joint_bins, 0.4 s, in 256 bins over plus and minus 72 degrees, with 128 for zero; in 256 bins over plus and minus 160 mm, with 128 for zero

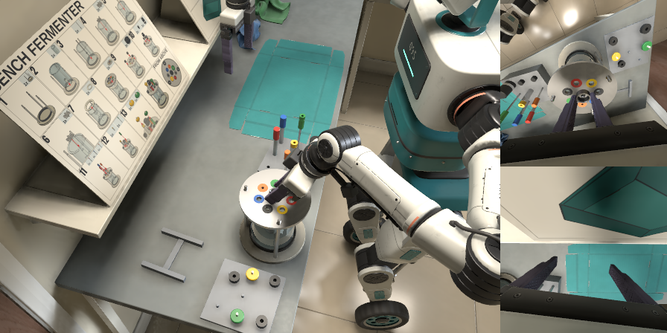R joints 103 37 -97 76 -80 94 -119, 551 -239 231, 0 0 -100, -39 -92 0, 128. L joints 107 71 -106 128 -99 63 30, 448 230 194, 39 -22 -89, 50 87 0, 33. Torso joints 385. Base. Camera 500 791 973, 1 -63 -77, -100 -2 0

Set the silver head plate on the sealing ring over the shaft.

128 128 128 128 128 128 128 255 127 128 128 128 127 128 128 91 128 128 128 128
